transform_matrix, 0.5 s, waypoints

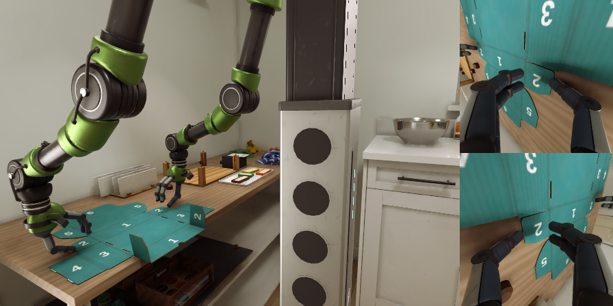R 497 -196 33, 5 64 -77, 6 76 64, 40, tips 0 -29 145, 12 28 147, -12 28 147. L 524 150 33, -5 -64 -77, 6 77 -64, 40, tips 0 29 145, 12 -28 147, -12 -28 147. Base. Camera -219 609 407, 46 -87 -18, -88 -47 -3
right matrix: -0.997 0.062 0.054 0.497 0.082 0.764 0.639 -0.196 -0.001 0.642 -0.767 0.033; gripper: 0.040; thumb: 0.000 -0.029 0.145; index: 0.012 0.028 0.147; middle: -0.012 0.028 0.147
left matrix: -0.997 0.062 -0.049 0.524 0.079 0.768 -0.635 0.150 -0.001 -0.637 -0.771 0.033; gripper: 0.040; thumb: 0.000 0.029 0.145; index: 0.012 -0.028 0.147; middle: -0.012 -0.028 0.147
base: 0.000 0.000 0.000

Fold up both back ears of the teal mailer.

right matrix: -0.995 0.077 0.063 0.495 0.099 0.762 0.640 -0.180 0.001 0.643 -0.766 0.044; gripper: 0.046; thumb: 0.000 -0.035 0.146; middle: -0.012 0.027 0.146
left matrix: -0.995 0.074 -0.062 0.527 0.096 0.763 -0.640 0.139 0.001 -0.643 -0.766 0.044; gripper: 0.044; thumb: 0.000 0.033 0.146
